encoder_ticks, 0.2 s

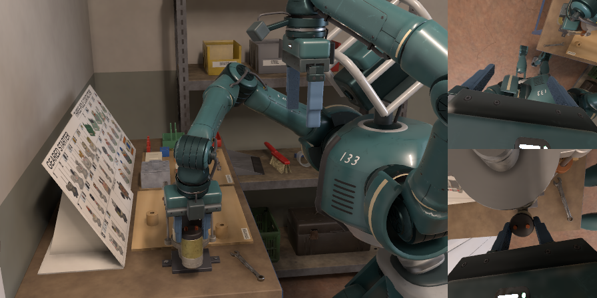R joints 122 -3 -116 79 -58 87 -26, 441 16 113, 3 -26 -96, -100 -10 0, 46. L joints 170 37 -117 93 -27 114 -125, 261 187 417, 0 0 -100, 0 -100 0, 110. Torso joints 255. Base. Camera 502 987 625, -13 -94 -32, -99 14 -1
3440,2010,726,2944,1387,3039,1752,46,3986,2467,722,3104,1741,3348,625,110,255,0,0,2048

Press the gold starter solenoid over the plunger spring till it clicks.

3428,2008,720,2947,1382,3025,1756,37,3983,2466,721,3099,1740,3349,623,110,254,0,0,2048
